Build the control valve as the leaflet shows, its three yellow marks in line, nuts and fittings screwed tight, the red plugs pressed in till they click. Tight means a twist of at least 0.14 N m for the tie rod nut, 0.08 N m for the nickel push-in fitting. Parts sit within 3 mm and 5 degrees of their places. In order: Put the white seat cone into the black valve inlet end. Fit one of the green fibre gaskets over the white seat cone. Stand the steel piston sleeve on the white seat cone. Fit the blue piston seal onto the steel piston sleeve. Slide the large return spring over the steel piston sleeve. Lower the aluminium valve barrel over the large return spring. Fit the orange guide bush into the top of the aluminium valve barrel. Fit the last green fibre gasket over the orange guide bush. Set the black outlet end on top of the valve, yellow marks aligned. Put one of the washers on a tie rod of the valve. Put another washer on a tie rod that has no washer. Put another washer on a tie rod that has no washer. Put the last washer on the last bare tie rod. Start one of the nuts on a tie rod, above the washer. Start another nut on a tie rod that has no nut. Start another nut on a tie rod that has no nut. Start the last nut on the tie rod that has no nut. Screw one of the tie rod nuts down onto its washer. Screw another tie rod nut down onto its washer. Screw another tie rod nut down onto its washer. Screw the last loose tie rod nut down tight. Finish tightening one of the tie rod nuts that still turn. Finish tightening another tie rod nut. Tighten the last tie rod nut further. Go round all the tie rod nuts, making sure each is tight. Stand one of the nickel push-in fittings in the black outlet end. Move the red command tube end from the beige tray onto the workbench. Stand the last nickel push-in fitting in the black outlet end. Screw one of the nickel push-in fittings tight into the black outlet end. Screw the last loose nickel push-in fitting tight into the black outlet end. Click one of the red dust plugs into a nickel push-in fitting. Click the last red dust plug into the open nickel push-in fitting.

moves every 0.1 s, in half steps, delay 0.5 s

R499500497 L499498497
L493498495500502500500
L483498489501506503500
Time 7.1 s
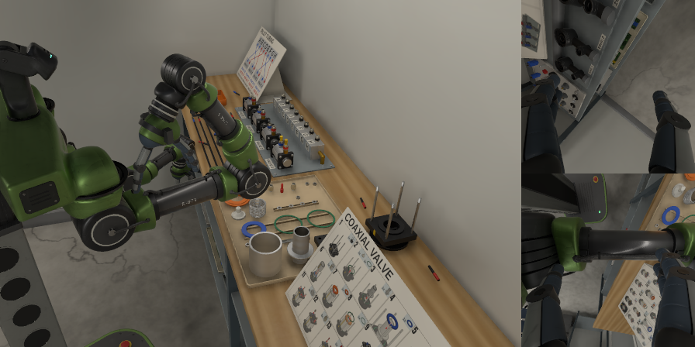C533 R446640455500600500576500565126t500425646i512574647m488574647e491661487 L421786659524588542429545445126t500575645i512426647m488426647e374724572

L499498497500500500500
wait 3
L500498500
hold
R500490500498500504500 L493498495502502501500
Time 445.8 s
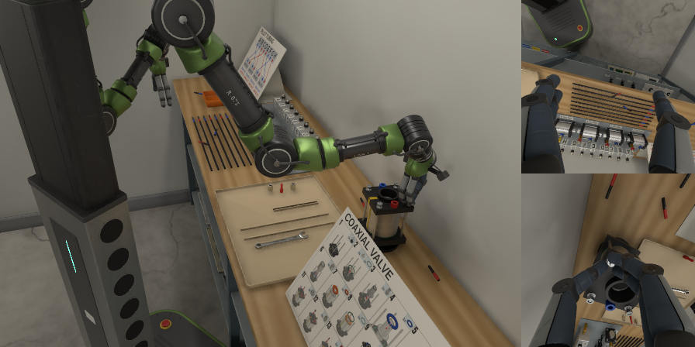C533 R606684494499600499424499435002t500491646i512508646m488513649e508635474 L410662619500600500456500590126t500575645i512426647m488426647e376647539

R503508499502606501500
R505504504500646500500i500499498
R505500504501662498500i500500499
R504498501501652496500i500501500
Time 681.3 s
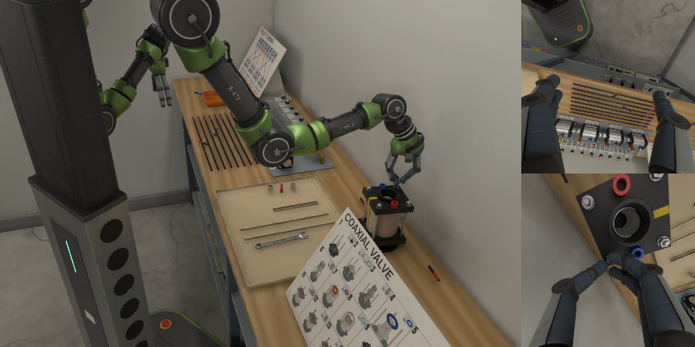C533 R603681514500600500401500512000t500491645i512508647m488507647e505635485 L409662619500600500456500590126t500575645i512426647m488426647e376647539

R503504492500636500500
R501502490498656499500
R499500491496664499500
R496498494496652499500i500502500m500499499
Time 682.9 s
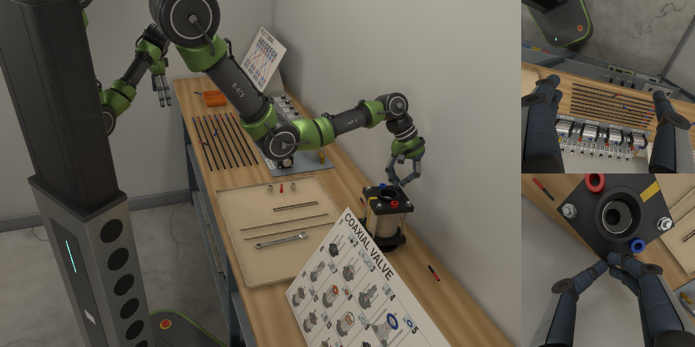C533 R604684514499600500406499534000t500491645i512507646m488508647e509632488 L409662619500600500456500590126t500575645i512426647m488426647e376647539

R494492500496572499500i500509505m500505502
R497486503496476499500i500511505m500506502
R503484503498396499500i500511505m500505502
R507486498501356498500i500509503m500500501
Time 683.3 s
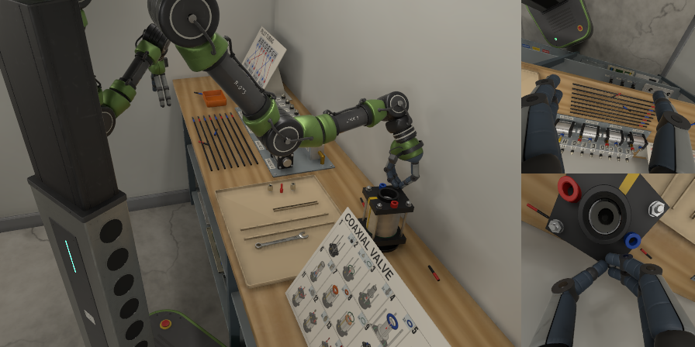C533 R603685514499600501431499572000t500491645i512505645m488507646e511630490 L409662619500600500456500590126t500575645i512426647m488426647e376647539

R505496498501340498500i500498499m500497499
R502508501499352496500i500493497
R499516502499432496500i500492496m500497498
R496516501499528496500m500498499
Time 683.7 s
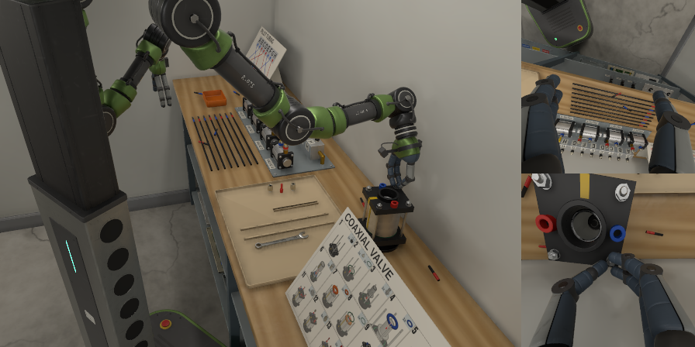C533 R603684514500600500458500591004t500491645i512512649m488511648e517625494 L410662619500600500456500590126t500575645i512426647m488426647e376647539

R497508497501606498500i500496498
R499502491501646498500i500495498m500499500
R498500493499664497500m500500501
R496496494496652499500i500497500m500500502
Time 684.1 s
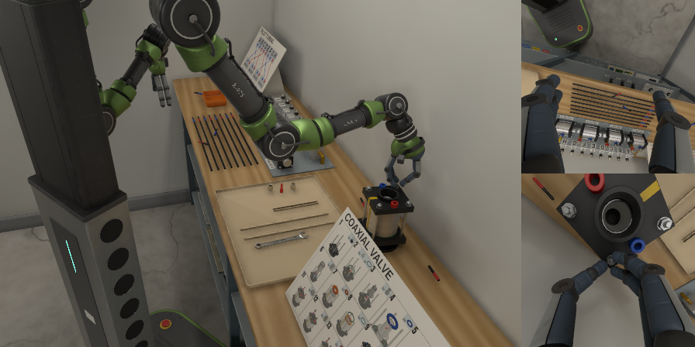C533 R604684514499600500406499534003t500491645i512512649m488510647e508632488 L409662619500600500456500590126t500575645i512426647m488426647e376647539

R496492499496572499500i500497501m500500502
R500486500496476499500i500499501m500501502
R506482500499398497500i500500501m500502502
R510482497501356498500
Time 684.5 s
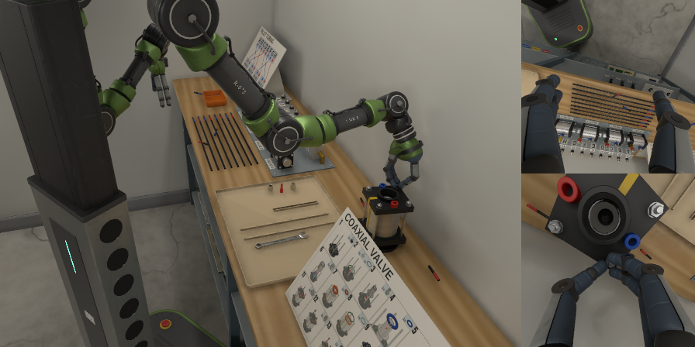C533 R603685514499600501431499572000t500491645i512508646m488508646e511630490 L409662619500600500456500590126t500575645i512426647m488426647e376647539

R509494499501340498500i500502498m500500498
R505508504499352496500i500502498m500499498
R499518504499432496500i500501498
R496516501499528496500i500501500
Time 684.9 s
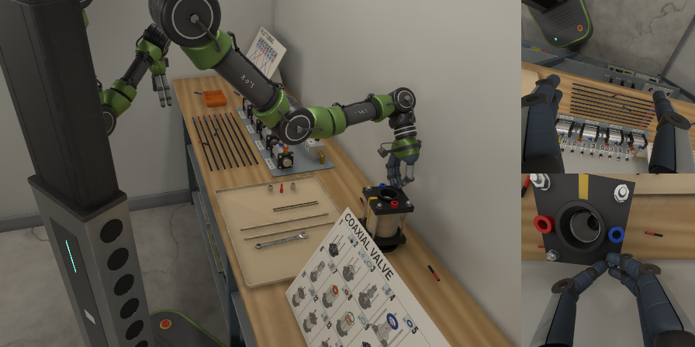C533 R602684514499600500458500591000t500491645i512507647m488507648e517625494 L410662619500600500456500590126t500575645i512426647m488426647e376647539

R496510494501606498500i500500502
R497506490500648500500i500499503
R495502490498664499500i500500503
R492498493496654499500i500503504
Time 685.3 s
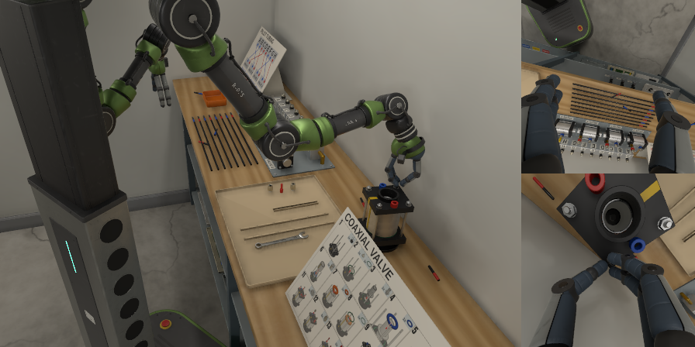C533 R604684514499600500406499534000t500491645i512509646m488508647e508632488 L409662619500600500456500590126t500575645i512426647m488426647e376647539

R492484497496572499500i500508505
R496468501496484499500i500515506
R497468503498446499500i500519506
R496476501498454499500i500515503
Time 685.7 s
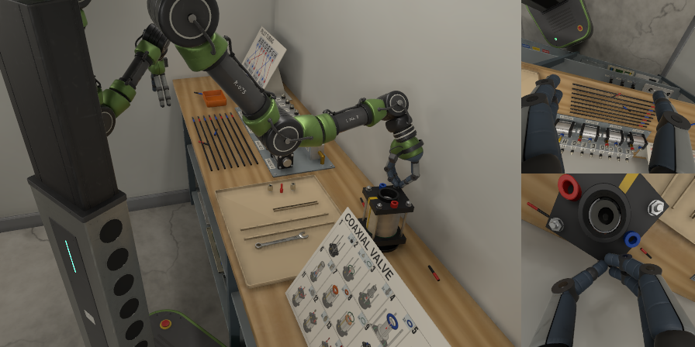C533 R603684514500600501431499572000t500491645i512503644m488508647e511630491 L409662619500600500456500590126t500575645i512426647m488426647e376647539

Ri500501499
Ri500492497
Ri500490497
hold
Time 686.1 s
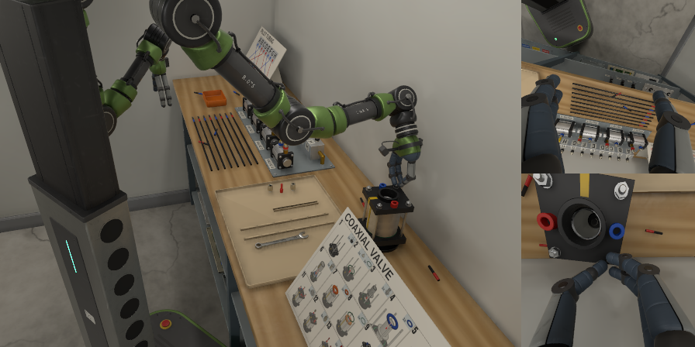C533 R603682514500600500460500591001t500491645i512510649m488508647e517625494 L410662619500600500456500590126t500575645i512426647m488426647e376647539

Rt500484502i500516500m500520502
Rt500453500i500545499m500547500
Rt500447500i500550500m500551500
Rt500455500i500541501m500542501
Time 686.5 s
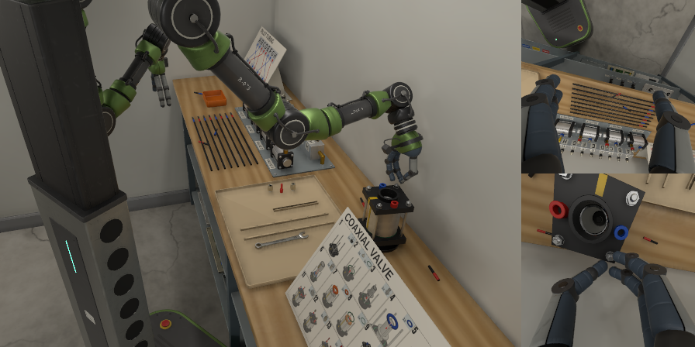C533 R603680514501600500447501585003t500491645i512513649m488508647e514627493 L409662619500600500456500590126t500575645i512426647m488426647e376647539

Rt500474498i500526498m500526498
hold
Rt500493498i500510497m500509497
hold
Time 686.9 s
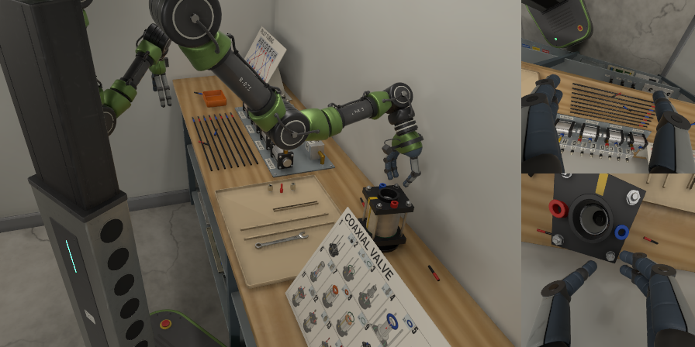C533 R603680514500600500447501585053t500464648i512535649m488534649e514627493 L409662619500600500456500590126t500575645i512426647m488426647e376647539

Rm500505499
R496498499500498500500t500504500i500496500m500496500
R496500499500492500500t500512500i500488500m500488500
R494504498500484500500t500512500i500488500m500488500
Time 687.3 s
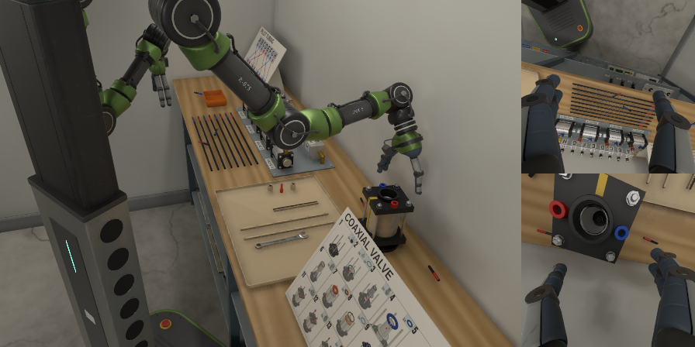C533 R603680514500600500447501585121t500430647i512567648m488567648e514627493 L409662619500600500456500590126t500575645i512426647m488426647e376647539

R491512497500472500500t500511500i500489500m500489500
R489516494502462501500t500511500i500489500m500489500
R489516494502460501500t500511500i500489500m500488500
R491514495500466500500t500511500i500489500m500489500
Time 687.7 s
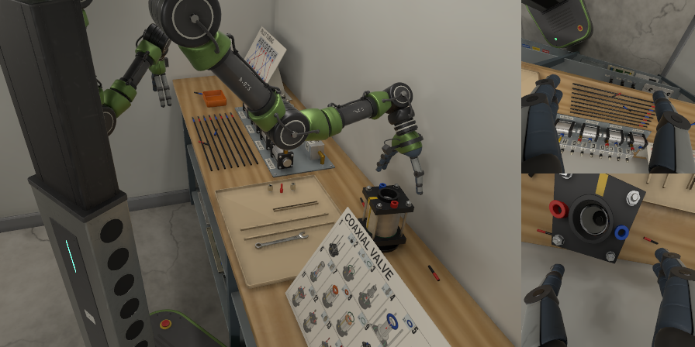C533 R603680514500600500446501584126t500428646i512571647m488571647e514627493 L409662619500600500456500590126t500575645i512426647m488426647e376647539

R493506496500478500500t500511499i500489498m500489497
R494504498t500511494i500488493m500488492
Rt500511489i500488488m500487487
Rt500513485i500488486m500488487
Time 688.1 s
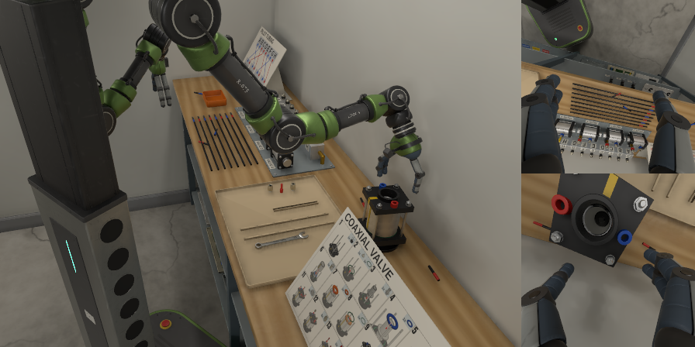C533 R602682514500600500435500576096t500443646i512556647m488555647e512629492 L409662619500600500456500590126t500575645i512426647m488426647e376647539

R498498499t500512489i500489490m500489491
Rt500511494i500489495m500490496
Rt500510498i500490499m500491499
Rt500511499i500487499m500487499
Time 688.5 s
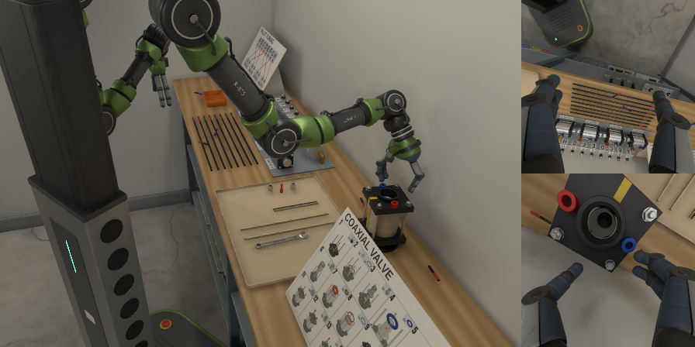C533 R601684513500600500426500567066t500457643i512541643m488540642e509632490 L409662619500600500456500590126t500575645i512426647m488426647e376647539

Rt500504499i500498499m500498499
Rt500509495i500494497m500494497
Rt500505500i500495500m500495500
Ri500496501m500496501
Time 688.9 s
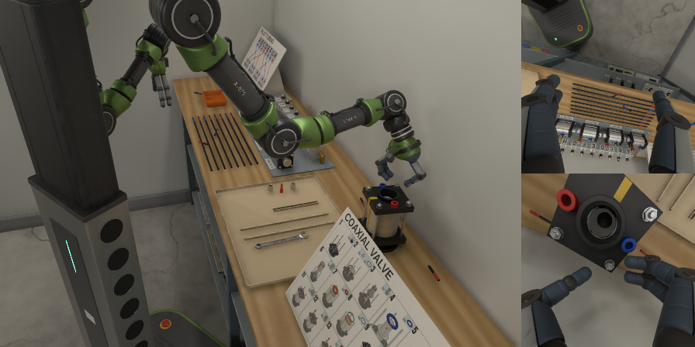C533 R601684513500600500426500567038t500471630i512527631m488526631e509632490 L409662619500600500456500590126t500575645i512426647m488426647e376647539

Rt500502502i500497501m500497501
Rt500505497i500496498m500496498
Rt500501500i500499500m500499500
Rt500505498i500496499m500496499
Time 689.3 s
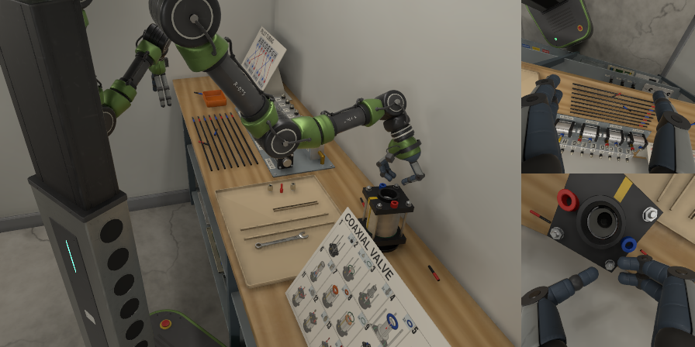C533 R601684513500600500426500567021t500481628i512519629m488519629e509632490 L409662619500600500456500590126t500575645i512426647m488426647e376647539

R496498499500502500500t500498502i500501501m500501501
R496498501500512500500
R496498501500528500500
R493498502500552500500
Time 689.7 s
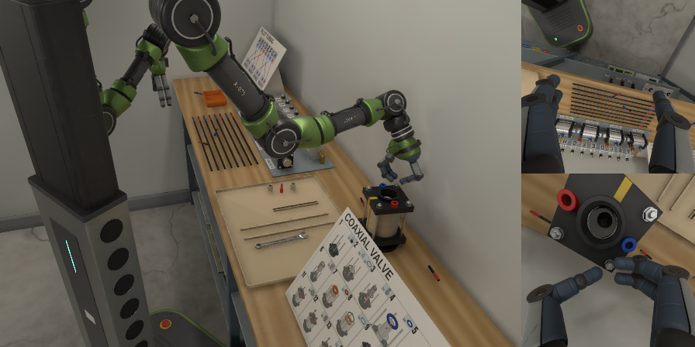C533 R601684513500600500426500567013t500484629i512515630m488515630e509632490 L409662619500600500456500590126t500575645i512426647m488426647e376647539

R492498504501570498500
R492502504500578500500
R495506502498576499500
R496514501498556499500
R496522501500536500500
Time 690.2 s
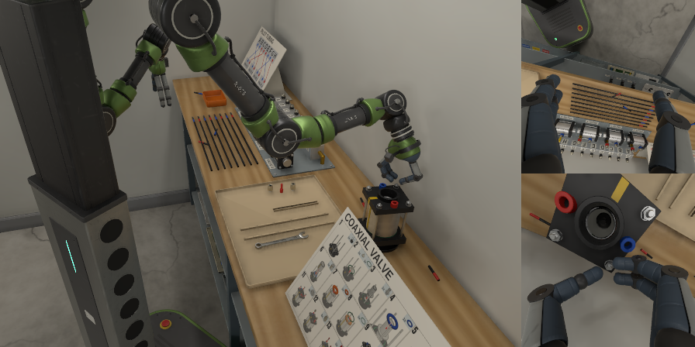C533 R601684513499600500429500571013t500485629i512514630m488514630e510631491 L409662619500600500456500590126t500575645i512426647m488426647e376647539

R496522499
R496518499
R498508499500502500500
R498504499
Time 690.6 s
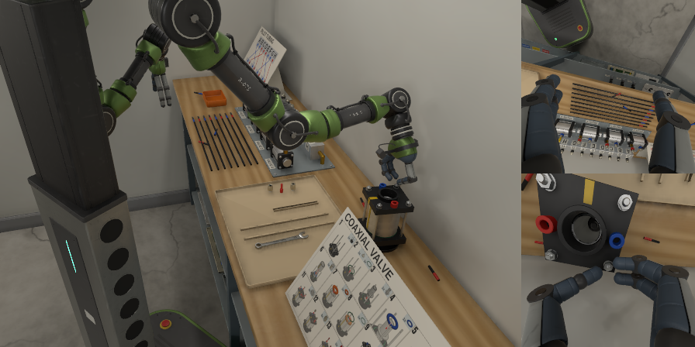C533 R600685514500600501460500592013t500484629i512515630m488514630e515627494 L409662619500600500456500590126t500575645i512426647m488426647e376647539

hold
hold
hold
Rt500504500i500496500m500496500
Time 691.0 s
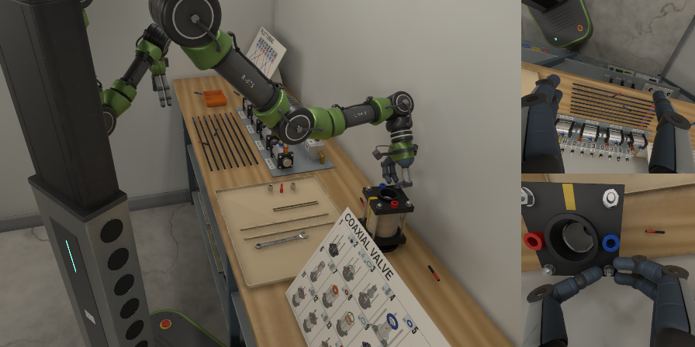C533 R600688514500600500475500597013t500484629i512515630m488514630e517625495 L409662619500600500456500590126t500575645i512426647m488426647e376647539

Rt500505500
Rt500505500i500495500m500495500
Rt500505500i500495500m500500501
Rt500505500i500495500m500501500
Rt500499500i500495500
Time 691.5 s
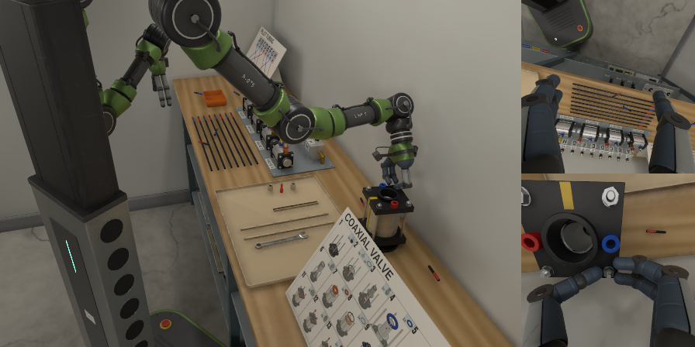C533 R600689514500600500475500597013t500484629i512515630m488514630e518624495 L409662619500600500456500590126t500575645i512426647m488426647e376647539

Rt500501499i500501500m500498499
Rt500504497i500499499m500495498
R498498499500502500500t500504498
R496496499500514500500
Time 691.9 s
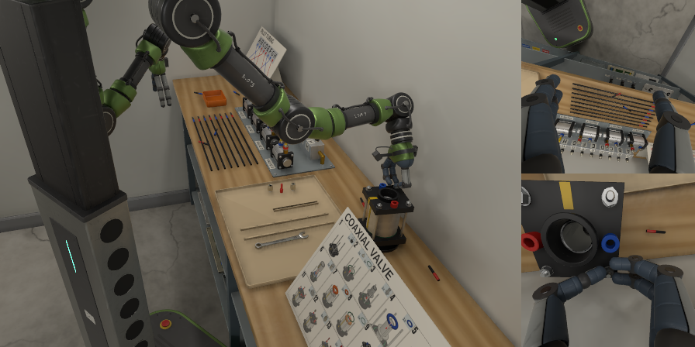C533 R600689514500600500475500597004t500489630i512510630m488512631e518624495 L409662619500600500456500590126t500575645i512426647m488426647e376647539

R496496499500528500500t500504498i500498499m500495498
R497498501500540500500
R497498501500544500500t500505497m500494497
R497498501500534500500i500499499m500493497
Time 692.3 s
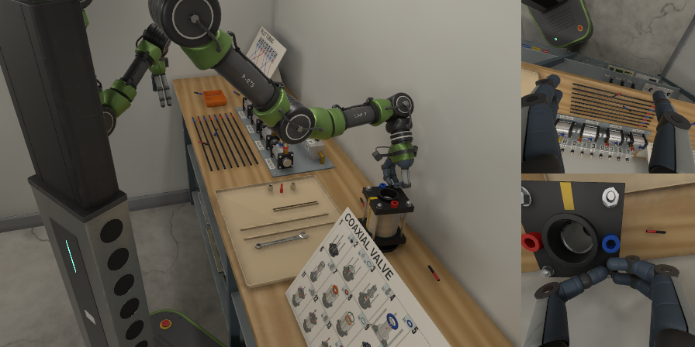C533 R600689514500600500475500597001t500491629i512507630m488512631e518624495 L409662619500600500456500590126t500575645i512426647m488426647e376647539

Rt500506497i500498499
Rm500492496
Rt500506496
Rt500507496i500498499m500491496
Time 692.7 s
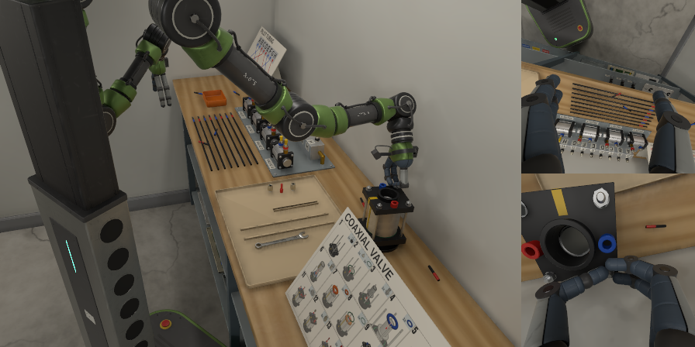C533 R600689514500600500489500599000t500492629i512505629m488513631e519622496 L409662619500600500456500590126t500575645i512426647m488426647e376647539

Rt500508495m500491495
R498498499500504500500
R497498501500520500500m500490495
R497498503500536500500
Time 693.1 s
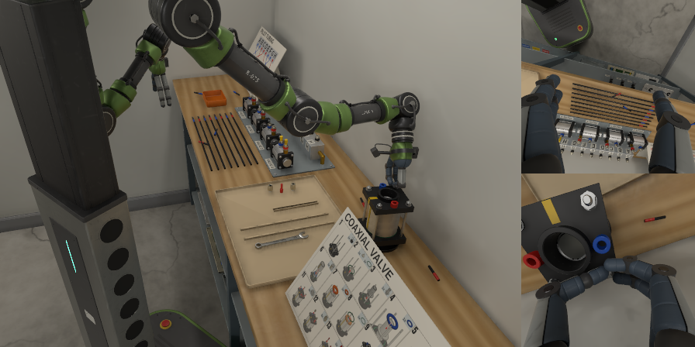C533 R600689514500600500500500600000t500492629i512504628m488513631e522620497 L409662619500600500456500590126t500575645i512426647m488426647e376647539

R497498501500534500500i500498499
R497498501
Ri500499499
R498498499500504500500t500509494i500498499m500489494
Rt500511493i500497498m500487493
Rt500512492i500496498
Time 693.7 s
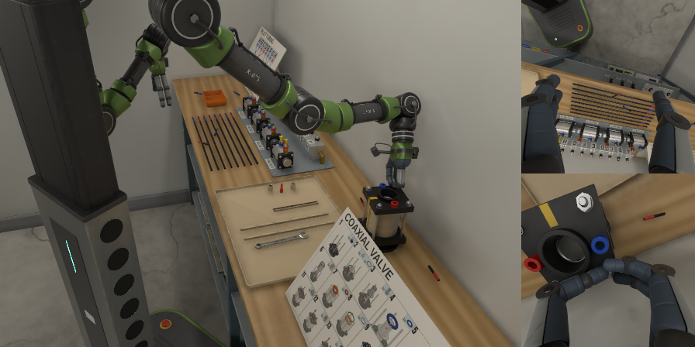C533 R600689515500600500508500600000t500492629i512503628m488513631e524618497 L409662619500600500456500590126t500575645i512426647m488426647e376647539

Rt500508495i500498499m500491495
R498498499500494500500t500503499i500500499m500497499
R498498499500486500500t500499500i500502500m500501500
R497498497500472500500t500497500i500503500m500502500
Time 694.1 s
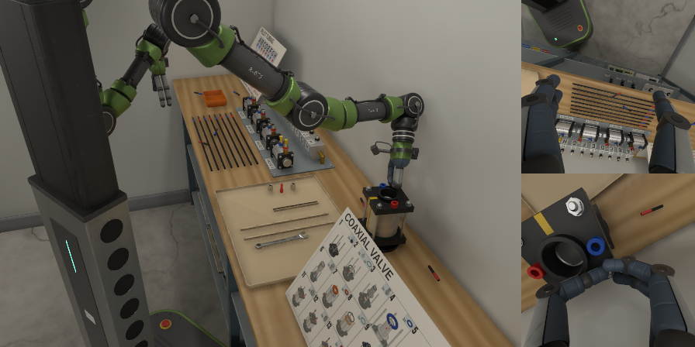C533 R600689515500600500518500598000t500492629i512502628m488513631e526616497 L409662619500600500456500590126t500575645i512426647m488426647e376647539

R498498495500456500500t500496500i500504500m500504500
R496498492500434500500t500495500i500505500m500505500
R496496492500416500500t500495501i500508502m500502500
R498496489500404500500t500496500i500508502m500499499
R499494489499400497500t500498500i500506502
